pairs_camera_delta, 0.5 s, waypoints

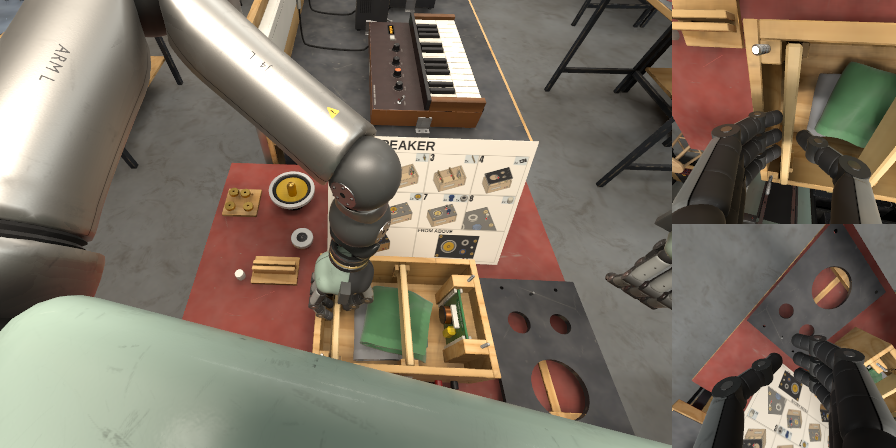R 465 82 454, 0 53 85, -69 61 -38, 11, tips 0 -11 145, 23 18 146, 0 18 147, -23 18 146. L -1 145 539, -13 66 74, 99 13 6, 15, tips 0 23 144, 23 -10 146, 0 -10 146, -23 -9 146. Base. Camera 1474, 0 -53 -85

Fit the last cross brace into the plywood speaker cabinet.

R: position x=+0 y=+0 z=+0 grip=-1 thumb thumb_x=+0 thumb_y=+0 thumb_z=+0 index index_x=+0 index_y=+1 index_z=+0 middle middle_x=+0 middle_y=+0 middle_z=+0 ring ring_x=+0 ring_y=+0 ring_z=+0 | L: position x=-1 y=-5 z=-7 rotation rx=+2.7 ry=-1.3 rz=+0.8 grip=-1 thumb thumb_x=+0 thumb_y=-1 thumb_z=+0 index index_x=+0 index_y=+1 index_z=+0 middle middle_x=+0 middle_y=+1 middle_z=+0 ring ring_x=+0 ring_y=+1 ring_z=+0
